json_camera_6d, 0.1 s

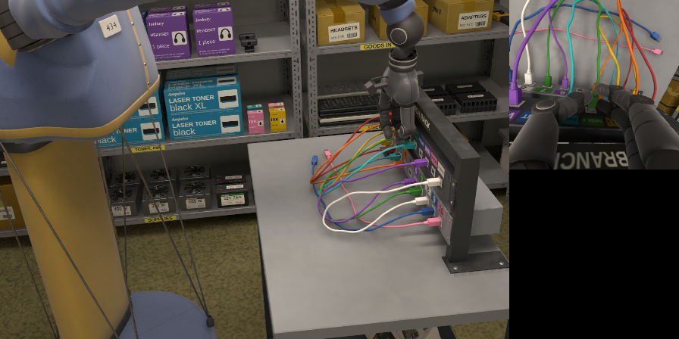R 333 -85 1404, 8 78 62, -23 -59 78, 5, tips 0 -14 176, 15 11 177, -15 15 179. Base. Camera 802, -7 -87 -49
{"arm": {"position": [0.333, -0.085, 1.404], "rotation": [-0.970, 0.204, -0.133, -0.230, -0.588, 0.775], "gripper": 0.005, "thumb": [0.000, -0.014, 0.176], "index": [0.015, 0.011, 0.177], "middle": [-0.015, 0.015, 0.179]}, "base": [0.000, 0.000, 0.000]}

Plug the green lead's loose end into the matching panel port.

{"arm": {"position": [0.341, -0.086, 1.405], "rotation": [-0.970, 0.206, -0.130, -0.229, -0.587, 0.776], "gripper": 0.000, "thumb": [0.000, -0.002, 0.170], "index": [0.015, 0.003, 0.174], "middle": [-0.015, 0.001, 0.174]}, "base": [0.000, 0.000, 0.000]}
